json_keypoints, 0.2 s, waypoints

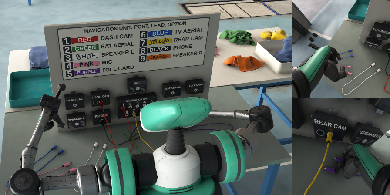R 624 -259 1, 12 30 -95, 94 -35 1, 1, tips 18 35 106, 19 57 108, 7 44 66, -10 40 58, -21 40 53. L 460 397 246, 11 -41 -91, -61 -74 26, 12, tips 17 -28 107, 17 -66 108, 6 -44 75, -10 -40 66, -22 -39 59. Base. Camera -829 367 1272, 79 -23 -57, -25 -97 3
{"right": {"points": [610.2, -295.4, 114.9, 614.4, -255.4, 1.4, 634.0, -262.7, 1.5], "thumb": [18.1, 34.6, 106.2], "index": [18.7, 56.9, 108.1], "middle": [6.6, 43.9, 65.8], "ring": [-9.8, 40.4, 58.3], "little": [-21.3, 39.9, 52.8]}, "left": {"points": [447.2, 445.7, 355.1, 450.2, 385.0, 250.4, 469.8, 408.8, 242.1], "thumb": [17.5, -27.9, 106.6], "index": [17.4, -66.0, 107.5], "middle": [6.3, -43.6, 74.7], "ring": [-10.1, -40.5, 66.2], "little": [-21.6, -38.9, 59.4]}, "base": [0.0, 0.0, 0.000]}

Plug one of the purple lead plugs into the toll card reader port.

{"right": {"points": [566.8, -310.7, 144.7, 571.5, -270.6, 31.2, 590.6, -277.7, 31.4], "thumb": [19.1, 49.6, 98.2], "index": [21.6, 41.9, 99.1], "middle": [6.6, 43.9, 63.7], "ring": [-9.8, 41.6, 56.0], "little": [-21.1, 40.8, 51.7]}, "left": {"points": [445.5, 444.7, 356.5, 449.3, 384.3, 251.7, 468.9, 408.6, 243.4], "thumb": [17.4, -27.5, 106.5], "index": [16.8, -66.7, 107.3], "middle": [6.2, -43.3, 75.1], "ring": [-10.1, -40.5, 67.0], "little": [-21.8, -40.0, 58.0]}, "base": [0.5, 0.0, 0.000]}
